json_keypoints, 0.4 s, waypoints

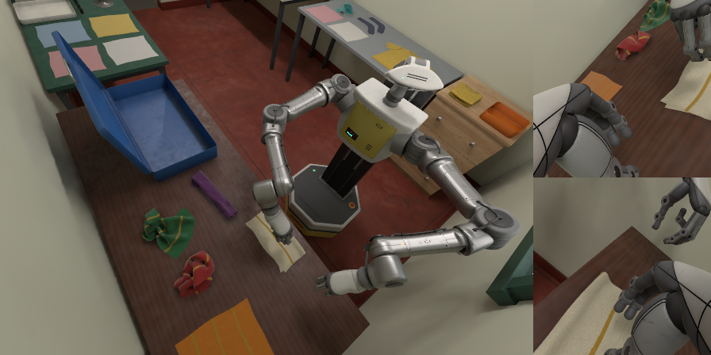R 721 76 853, -1 1 -100, 2 100 1, 45, tips 14 20 134, 26 81 135, 7 82 136, -11 43 71. L 733 328 903, 1 0 -100, -85 52 -1, 33, tips 15 -26 134, 26 -75 135, 7 -76 135, -11 -44 72. Base. Camera 1072 199 1776, -44 -32 -84, -74 66 14
{"right": {"points": [722.0, 74.9, 972.6, 720.8, 43.4, 852.3, 721.9, 108.7, 852.9], "thumb": [13.6, 20.1, 134.2], "index": [25.5, 81.4, 135.3], "middle": [7.0, 81.8, 135.5], "ring": [-10.7, 43.3, 71.0]}, "left": {"points": [732.7, 328.1, 1023.4, 710.8, 341.4, 903.2, 756.1, 313.9, 903.6], "thumb": [14.6, -26.2, 134.0], "index": [25.7, -75.4, 135.1], "middle": [6.8, -75.6, 135.2], "ring": [-10.8, -43.9, 71.7]}, "base": [0.0, 0.0, 0.000]}

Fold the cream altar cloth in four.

{"right": {"points": [722.2, 73.5, 916.4, 720.2, 41.6, 796.2, 724.4, 106.7, 796.5], "thumb": [13.2, 19.9, 134.2], "index": [25.5, 81.0, 135.0], "ring": [-10.7, 43.3, 71.1]}, "left": {"points": [733.1, 327.3, 1023.4, 711.0, 340.7, 903.3, 756.2, 313.3, 903.6], "thumb": [14.5, -26.0, 134.0], "index": [25.6, -74.7, 135.1], "middle": [6.8, -74.9, 135.2], "ring": [-10.8, -43.9, 71.8]}}
